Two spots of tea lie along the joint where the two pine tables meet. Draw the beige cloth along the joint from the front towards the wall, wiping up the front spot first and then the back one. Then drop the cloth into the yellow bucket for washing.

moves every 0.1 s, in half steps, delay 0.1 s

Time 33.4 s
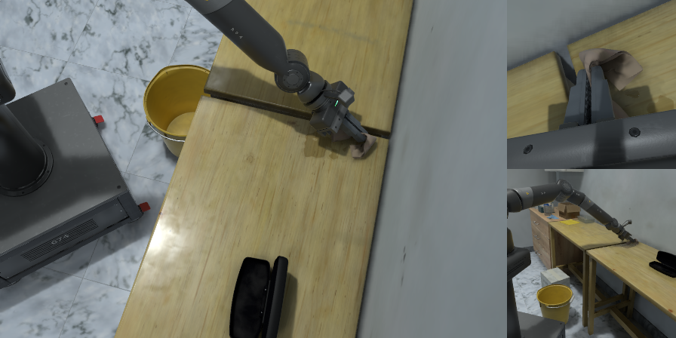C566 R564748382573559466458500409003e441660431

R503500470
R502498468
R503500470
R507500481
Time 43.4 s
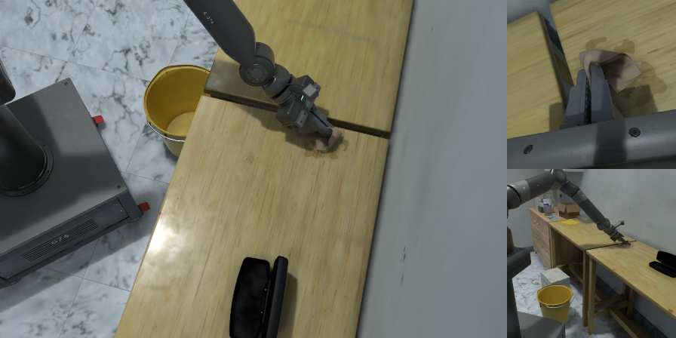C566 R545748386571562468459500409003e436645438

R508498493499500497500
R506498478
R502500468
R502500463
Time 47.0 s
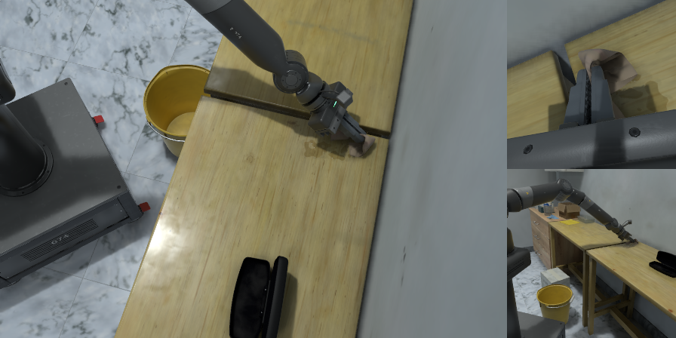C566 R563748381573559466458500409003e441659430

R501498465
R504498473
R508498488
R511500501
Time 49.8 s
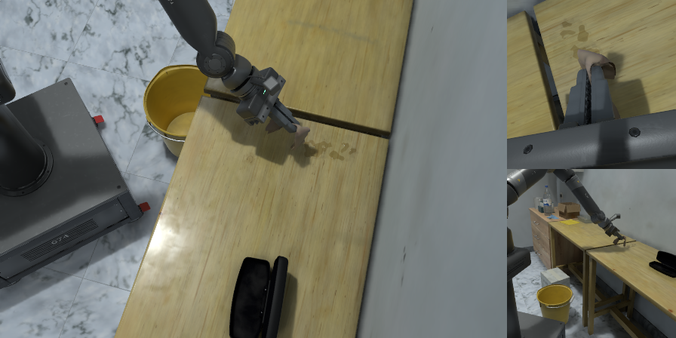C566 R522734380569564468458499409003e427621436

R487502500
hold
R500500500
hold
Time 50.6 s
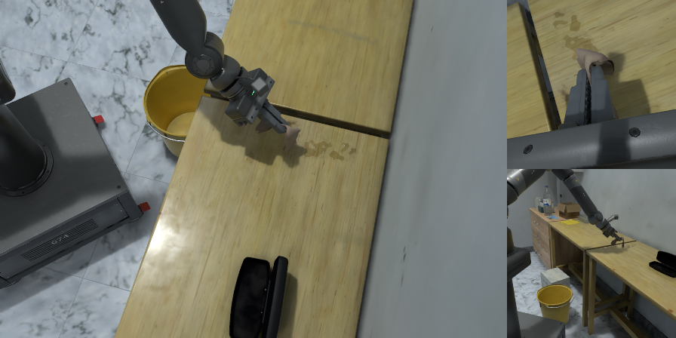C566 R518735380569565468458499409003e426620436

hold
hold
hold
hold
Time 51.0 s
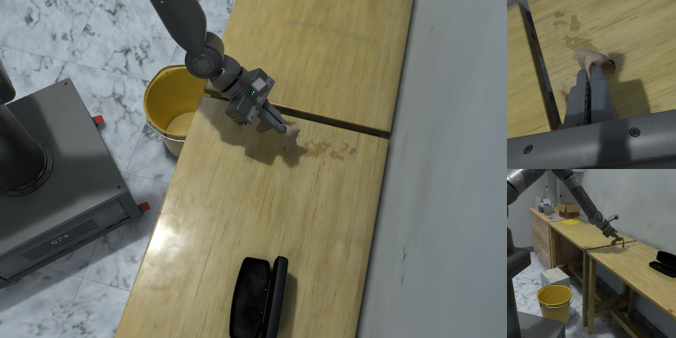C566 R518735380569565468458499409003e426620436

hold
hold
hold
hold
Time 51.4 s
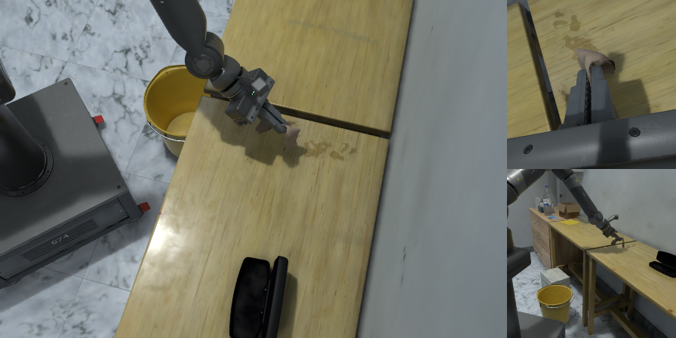C566 R518735380569565468458499409003e426620436

hold
hold
R501506498
R504514495
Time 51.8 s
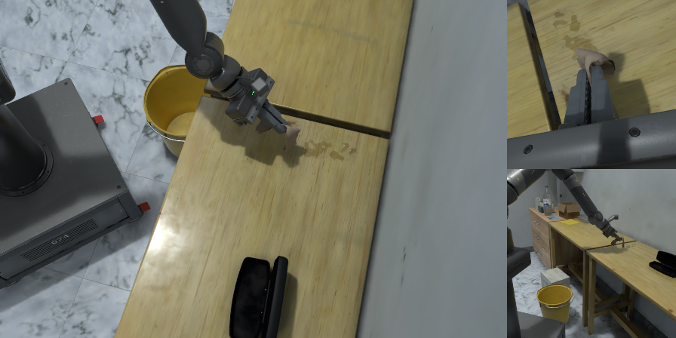C566 R518735380569565468458499409003e426620436

R510528494
R512538493e520532490
R515542492501500498500
R515542492
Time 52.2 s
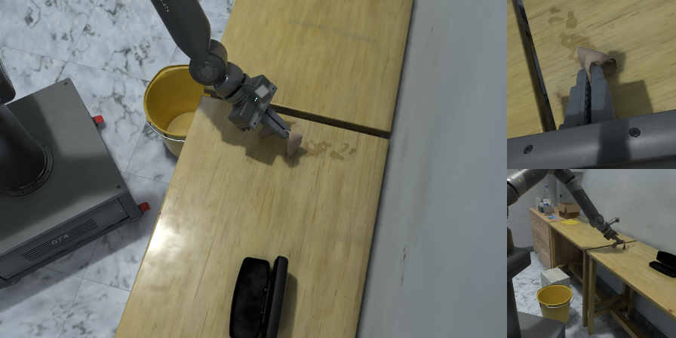C566 R520741379569565468458499409003e429625435

R518536500
R521524508
R523512516
R523504522
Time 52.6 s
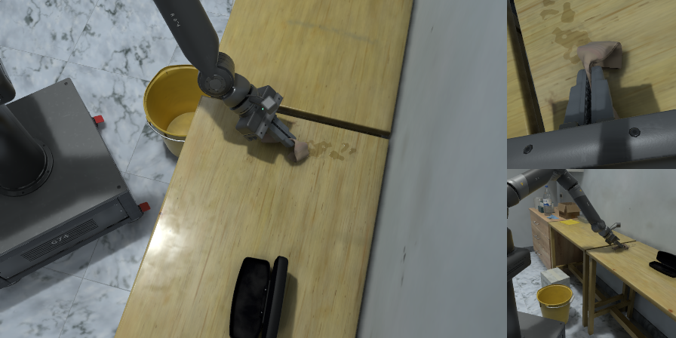C566 R524748378569565468458500409003e433632435

R524498529499502497500
R521498530
R518498522
R514500509
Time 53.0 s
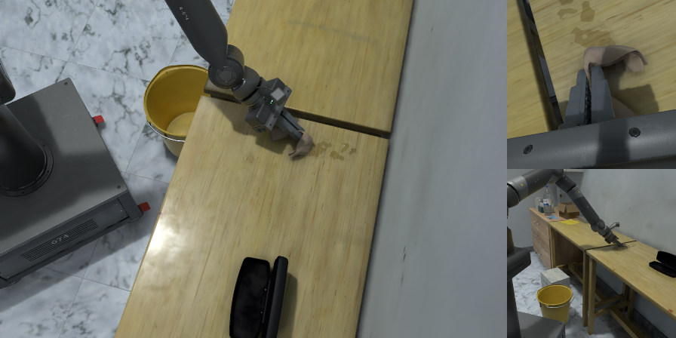C566 R529748384570564468458500409003e433636440

R511498492
R505500476
R500500462
R499500460
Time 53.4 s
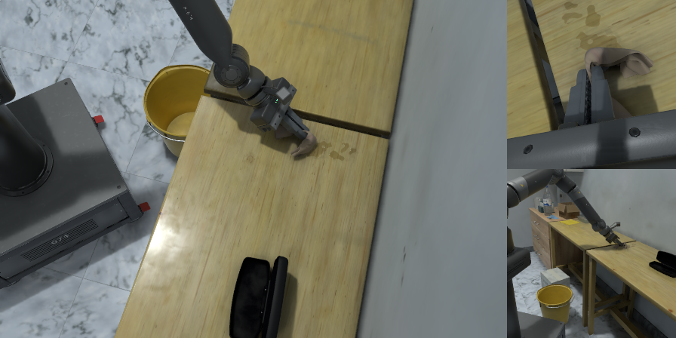C566 R531749383570564467457500410003e433637439

R500498462e507494459
R504498469e506496465
R508498484e504502482
R512500503498498499500e502506501
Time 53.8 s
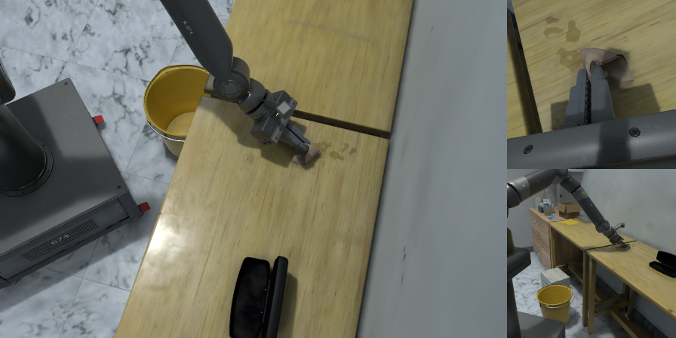C566 R532748375570564467457500410003e435636431

R515500519
R519500529
R521500535
R519500534
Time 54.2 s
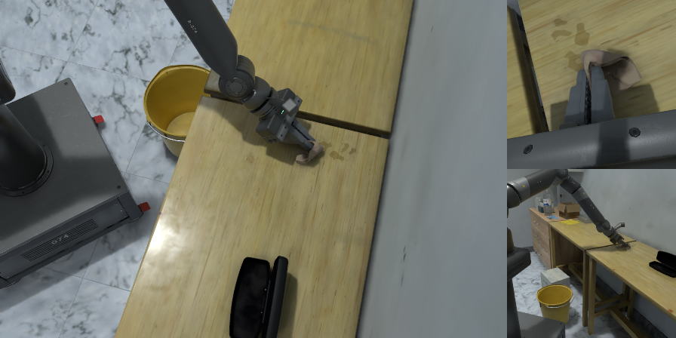C566 R535748378570563468458500409003e435638433

R517498524
R514498511501500498500
R509500491
R505500476
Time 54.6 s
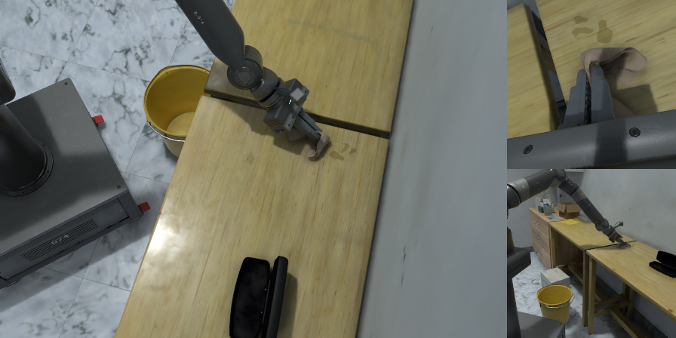C566 R539748383570563468458500409003e435641437

R502500463
R499500460498500499500
R499500460
R503500470
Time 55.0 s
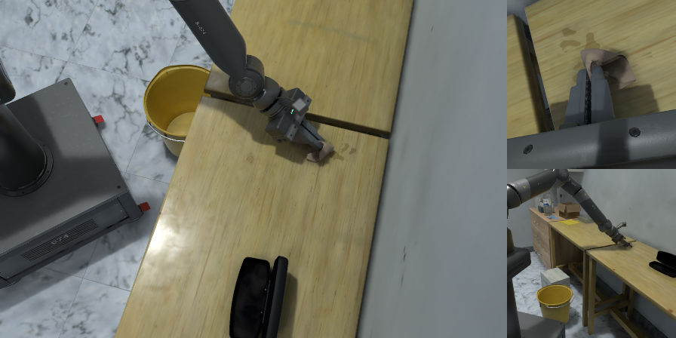C566 R539748376571563467458500409003e436641432

R508500484
R512500503
R515498519
R519498529
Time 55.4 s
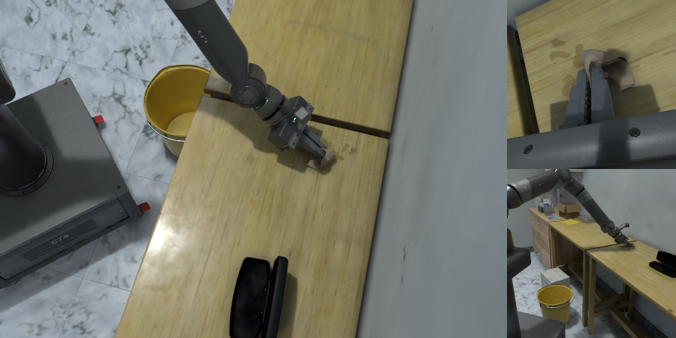C566 R541749373571562467458500409003e437642429

R523498535501500498500
R521500535
R517500524
R514500511498500499500
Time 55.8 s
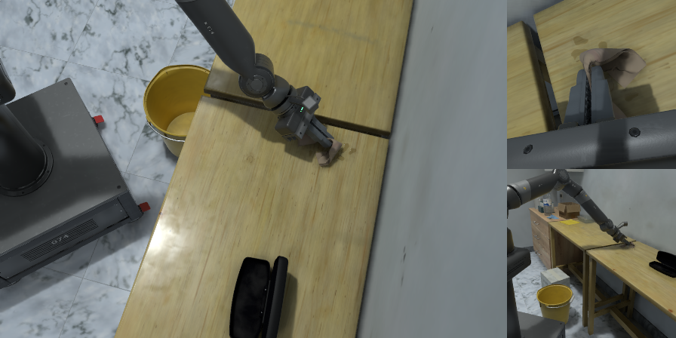C566 R545748380571562467458500409003e437645433

R509500491
R505498476
R500498462
R500500458
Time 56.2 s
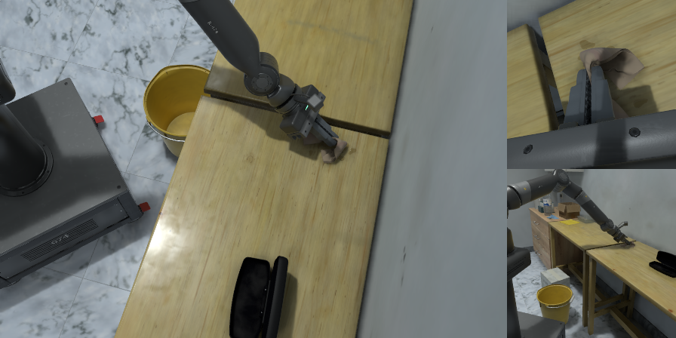C566 R547748379571562467458500409003e438647433

R501500461
R503498470501500498500
R507498486
R513500502
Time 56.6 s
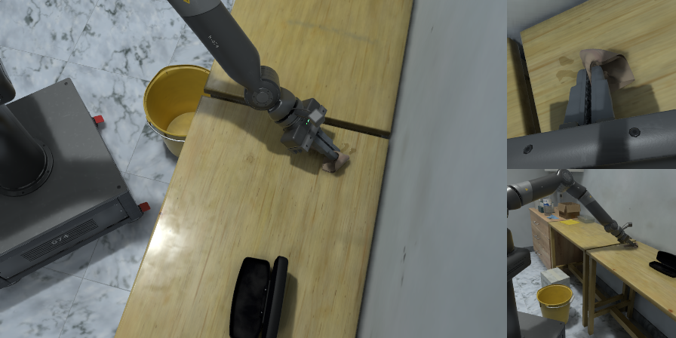C566 R548748371572561467458500409003e439646426

R516500517
R519500529498500499500
R520500536
R520500536
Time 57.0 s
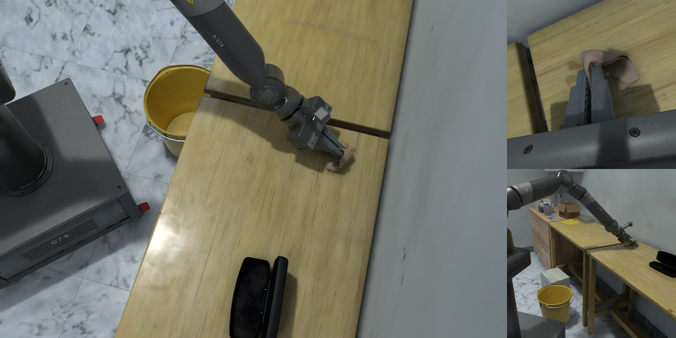C566 R551748374572561467458500409003e439649428

R518498522
R515500510
R509500491
R505500476
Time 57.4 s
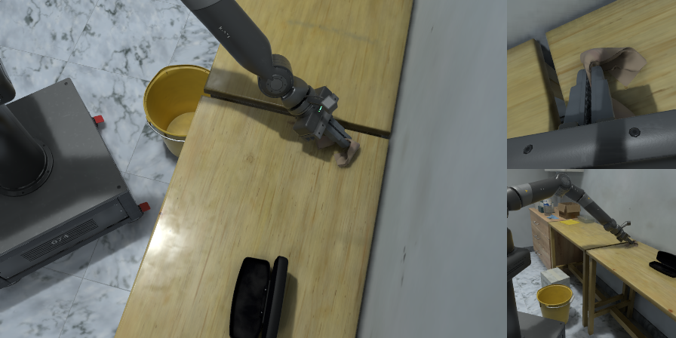C566 R555749379572561467458500409003e440652431

R502498463
R499498460501500498500
R499498462
R501500470
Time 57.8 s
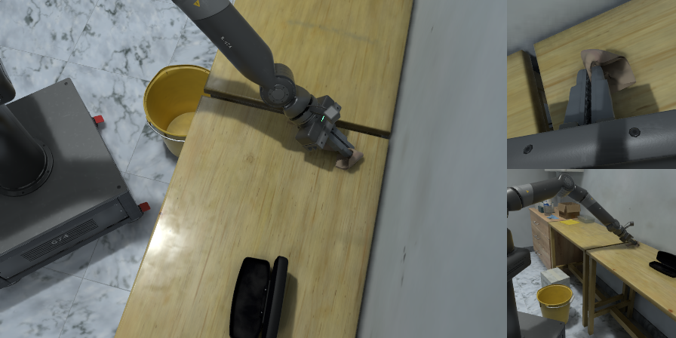C566 R556748372572560467458500409003e440652425

R509500486498500499500
R513500502
R515500519
R519500529
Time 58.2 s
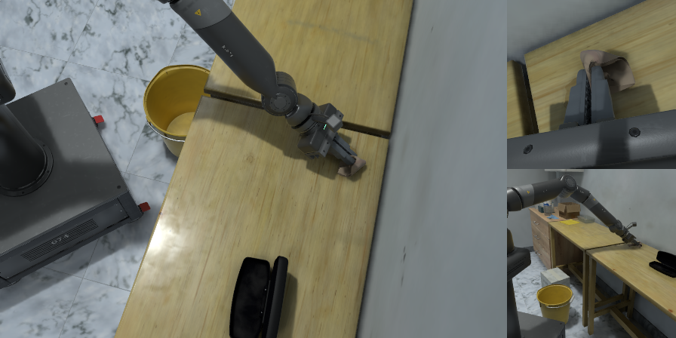C566 R557748369573560466458500409003e441654422

R523500540
R522500542
R518498531
R514500518
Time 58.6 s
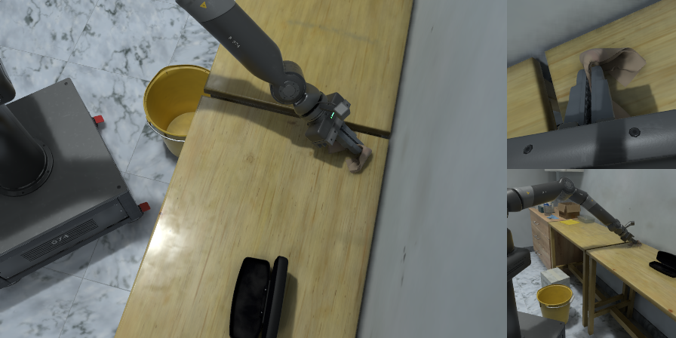C566 R561748376573560466458500409003e441658427

hold
R502498501
hold
hold
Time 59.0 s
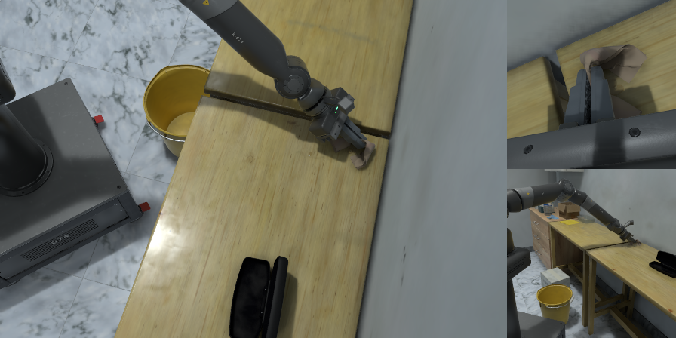C566 R563748379573560466458500409003e441659428

R501498489499500497500
R502498477
R501500465
R500498462
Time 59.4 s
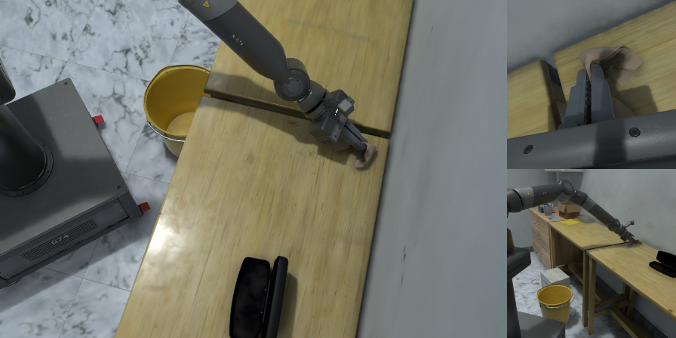C566 R563748376573559466458500409003e442660427

R500498464
R502500472
R505500485
R510500503
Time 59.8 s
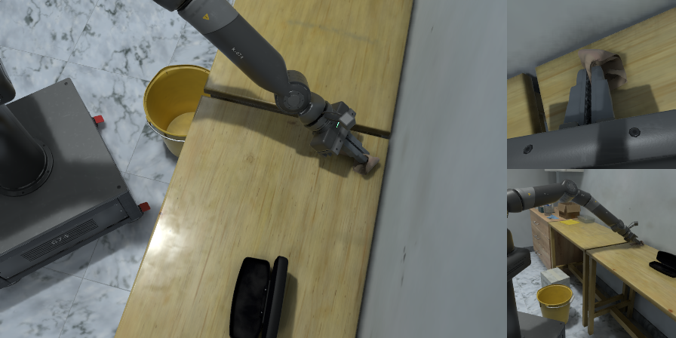C566 R564748369573559466458500409003e442660420

R515500520
R518500531499500497500
R516500530
R516498521
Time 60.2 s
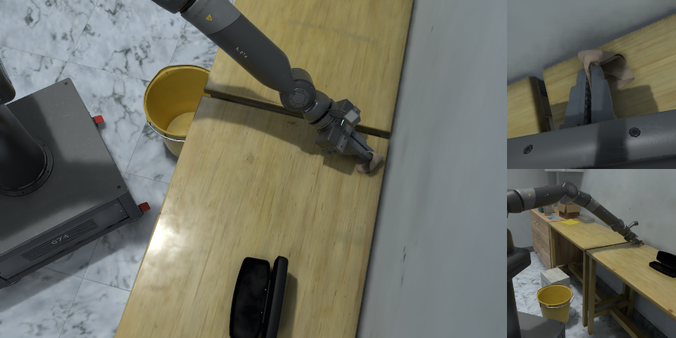C566 R567748372574558466458500409003e442663421

R513498506
R506500496
R503500490
R500496491
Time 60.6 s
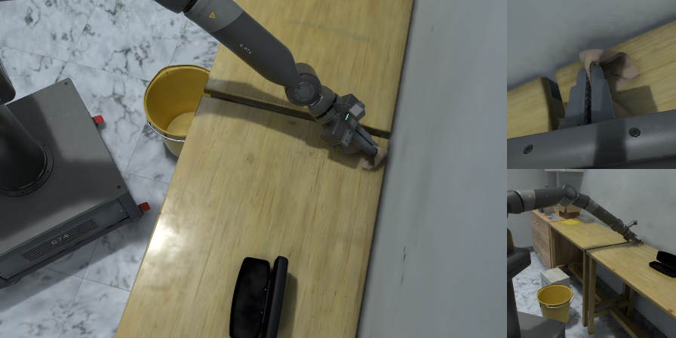C566 R569748374574558466458500409003e443665422

R498486495
R500476500
R499470502501500503500
R496466500
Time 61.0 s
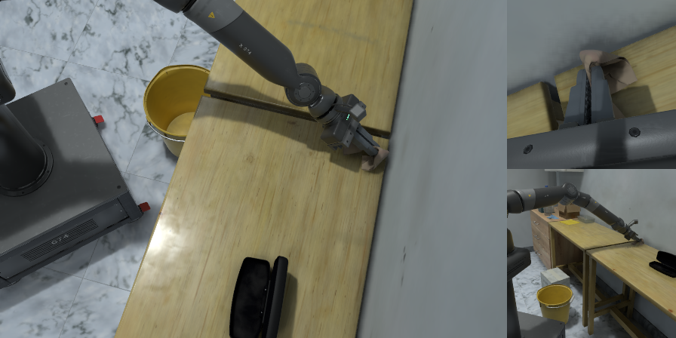C566 R569746373574558466458500409003e443663421

R488454503
R479446507501500503500
R461444517
R442452523502500505500
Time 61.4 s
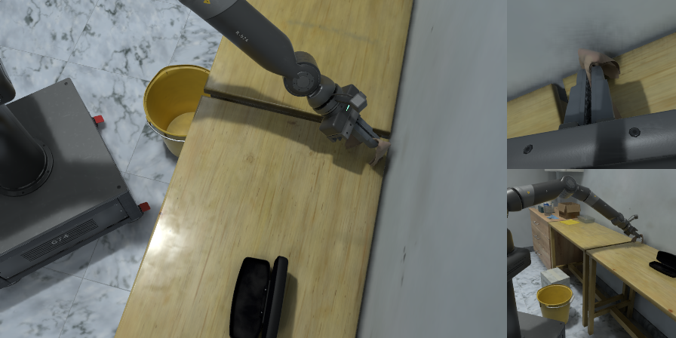C566 R567736374573559466458500409003e441652422

R423466534
R408478542502500505500e461416552
R401488548
R400490547502500505500
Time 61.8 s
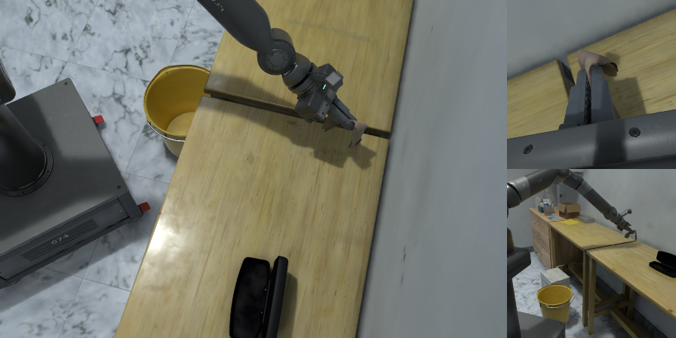C566 R551729381572561467458500409003e434634431

R399494549502500505500
R401494548502500505500
R410494543
R424494537503502504500
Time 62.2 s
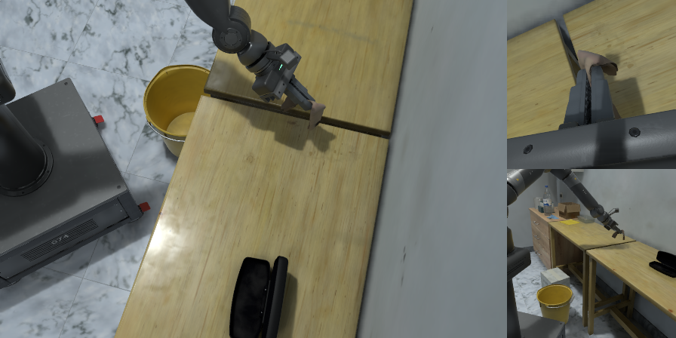C566 R529727391570564468459500409003e424620443

R446496525
R468498516
R486498506499500502500
hold
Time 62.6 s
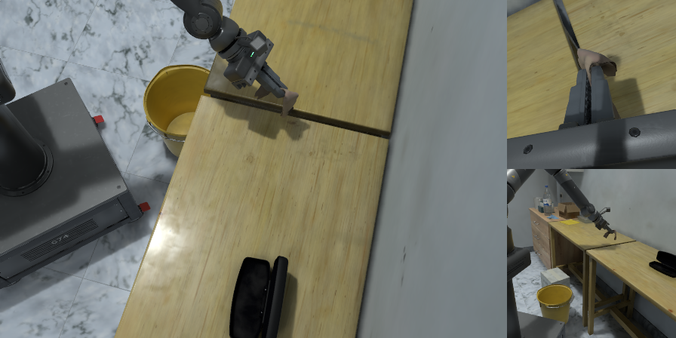C566 R517726397569565469458501409003e417615450

R498500499
hold
hold
hold
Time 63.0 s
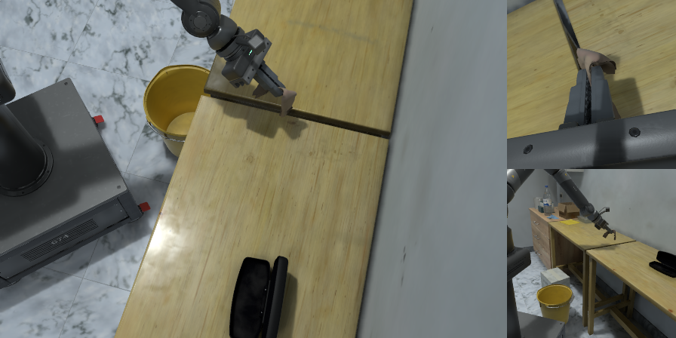C566 R516726397568566468458500409003e417614450

hold
hold
hold
hold
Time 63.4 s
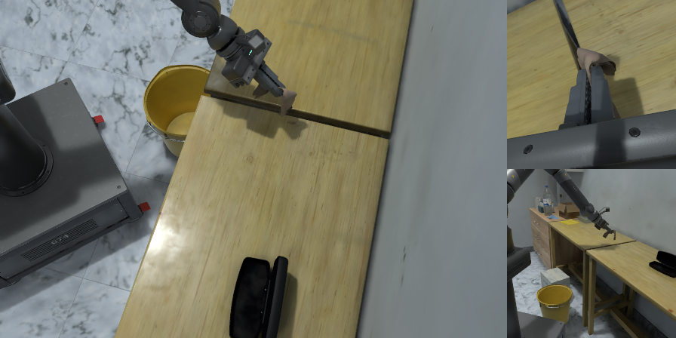C566 R516726397568566468458500409003e417614450

R503504493
R507510481e513504477
R510520465
R515526450499500497500
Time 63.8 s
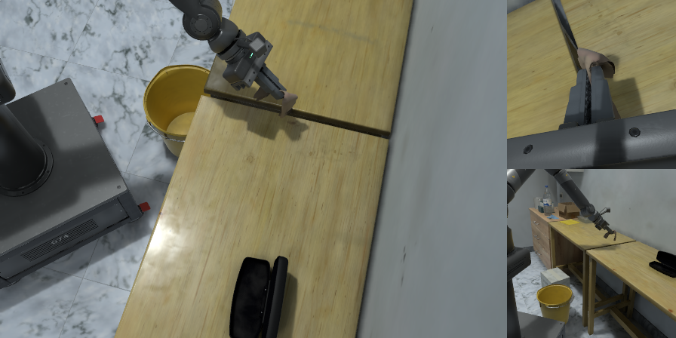C566 R517727395568566468458500409003e418615448

R522534437
R523538429
R524542427
R523542434499498497500
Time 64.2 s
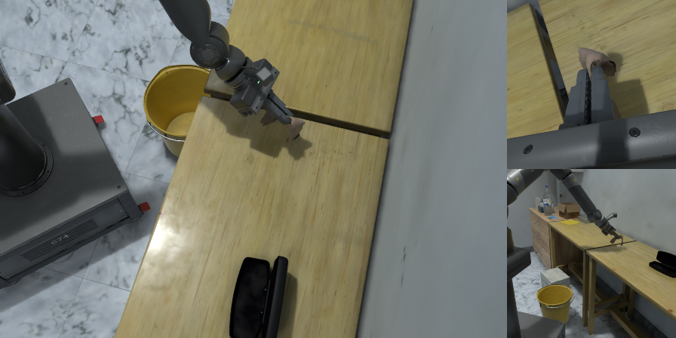C566 R521734382569565468458500409003e426621438

R521544452e531540455
R517546475e526542475
R518542495e520542496
R520532510e515536510
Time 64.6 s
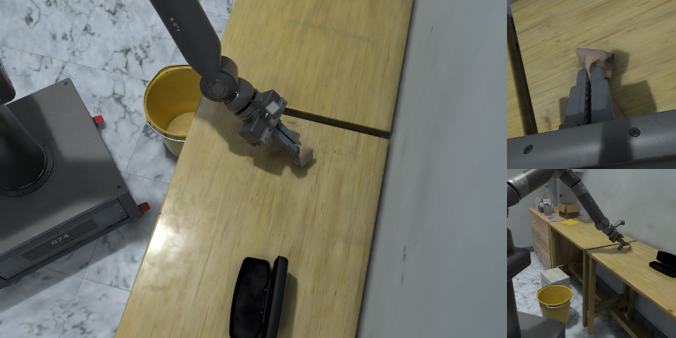C566 R526744372570564468458500409003e432630428

R524516520e509528518
R524506523499500497500e504520520
R526500515
R524500505
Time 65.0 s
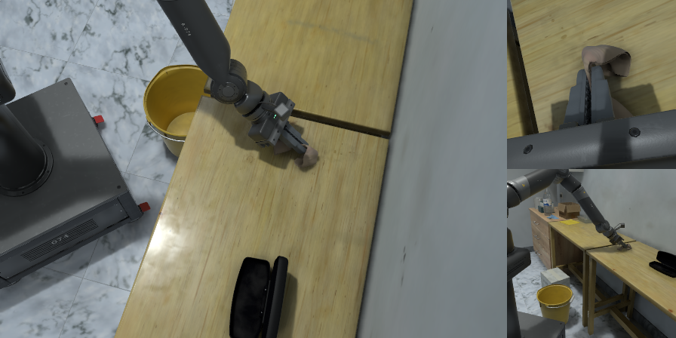C566 R531748375570563468459500409003e435636431

R527498500
R526498497
R524500492499500497500
R523500489
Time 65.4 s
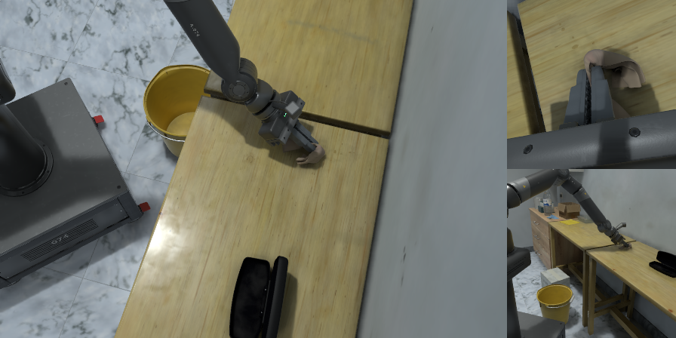C566 R536748376571563468459500409003e436639431

R522500486
R521498484
R523498485499500497500
R522500486
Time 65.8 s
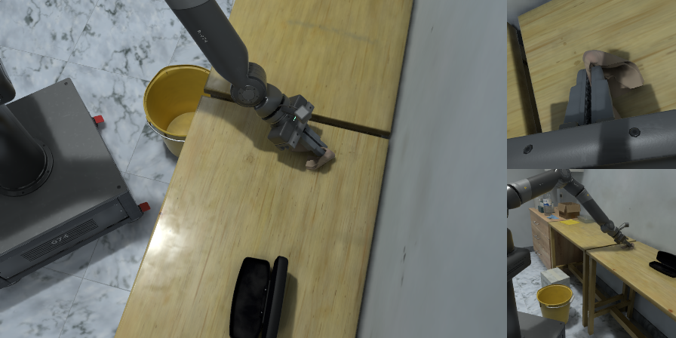C566 R541748373571562468459500409003e437642428

R522500491
R525498494
R525498499
R526500501498500499500
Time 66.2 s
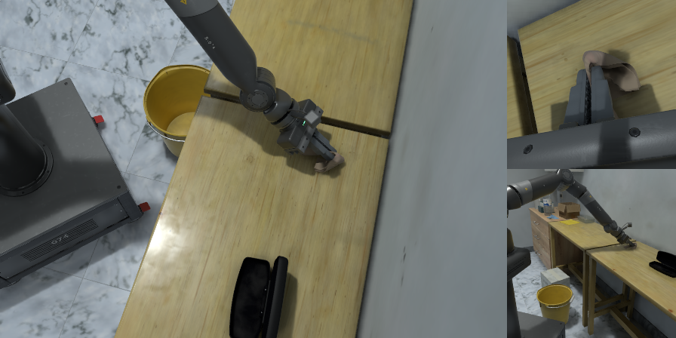C566 R547748371572561467458500409003e439645425

R528500502499500497500
R528500502
R525500499
R525498499498500499500
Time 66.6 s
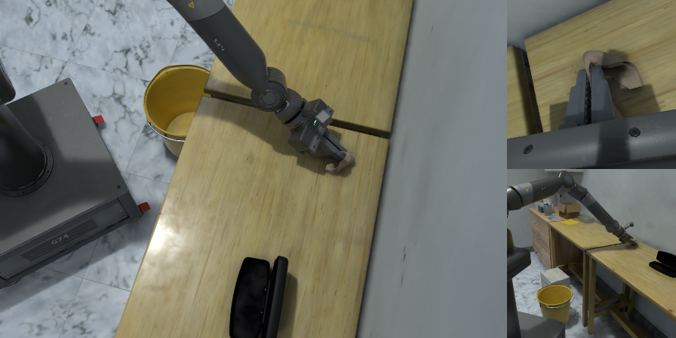C566 R552749371572561467458500409003e440650425

R524498501
R523500507499500497500
R521498503
R519500498
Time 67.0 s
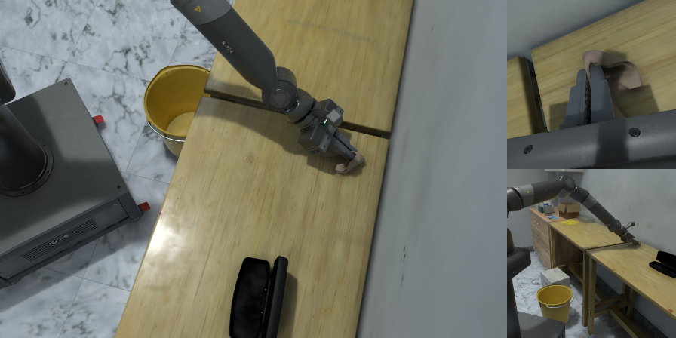C566 R558748371573560466458500409003e441654424

R520500492
R519500494
R519498498
R520500501499500497500
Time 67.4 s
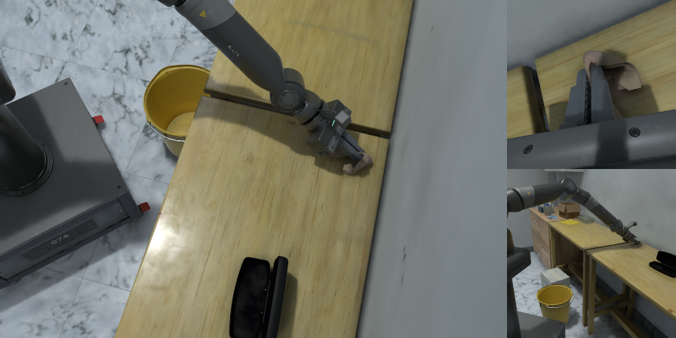C566 R562748371573559466458500409003e442658422

R520500505
R521498508
R522498506
R519500502
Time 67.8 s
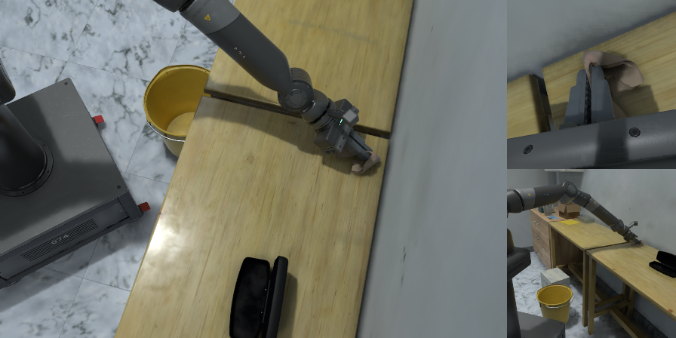C566 R566748372574558466458500409003e442662421

R512498503
R504498502
R500488500
R500478500
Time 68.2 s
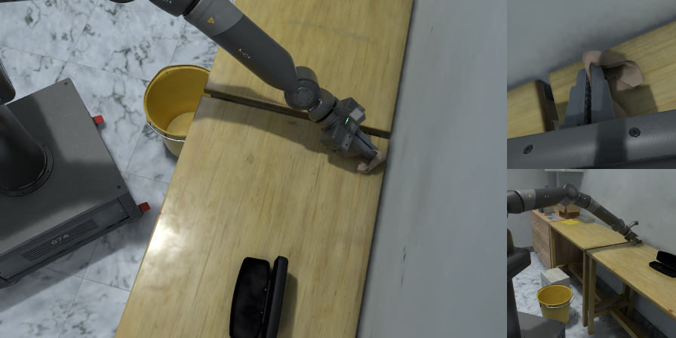C566 R569748372574558466458500409003e443665420

R499470502
R497466501
R489458504501500503500
R481450506
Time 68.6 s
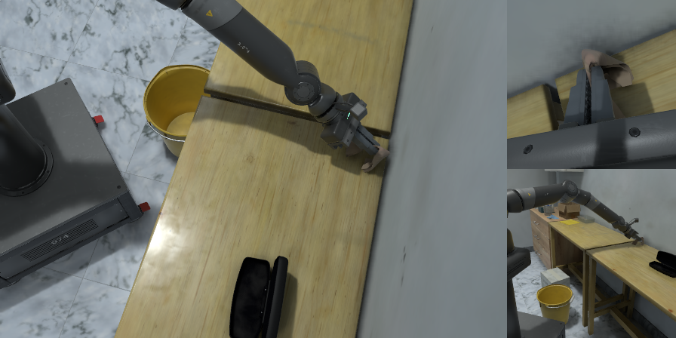C566 R569742372574558466458500409003e442659420

R467444513503500504500
R451450519502500505500
R430462530
R414478540502500505500
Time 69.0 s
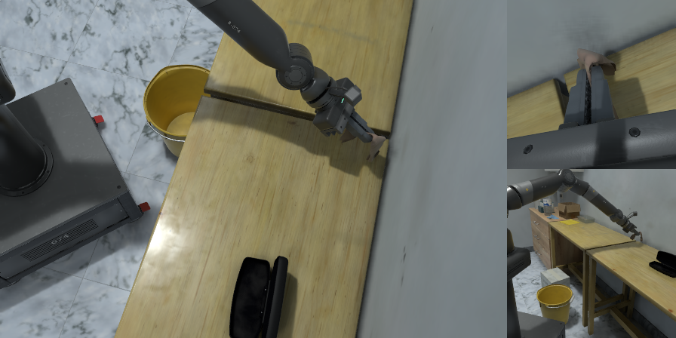C566 R561732375572561467458500409003e438644423

R406488543
R404492542502500505500e459434551
R404494547e456438550
R403492544502502505500
